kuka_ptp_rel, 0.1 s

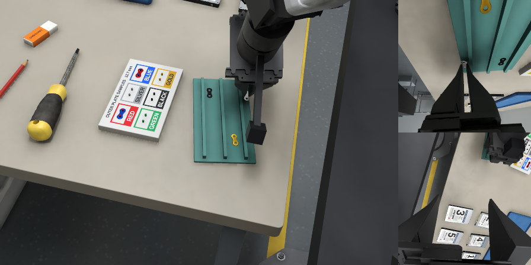R joints 16 -20 115 76 80 87, 244 -170 217, 11 21 -97, 93 32 17, 75. L joints 52 24 115 13 79 -18, 301 -36 22, 14 -49 -86, 95 30 -2, 6. Camera 255 495 548, 14 -62 -77, -95 -29 6

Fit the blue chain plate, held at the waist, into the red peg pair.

L: PTP_REL {A1 -1.94, A2 0.80, A3 -1.61, A4 1.63, A5 -2.49, A6 -0.26}
L: GRIP(4.2)
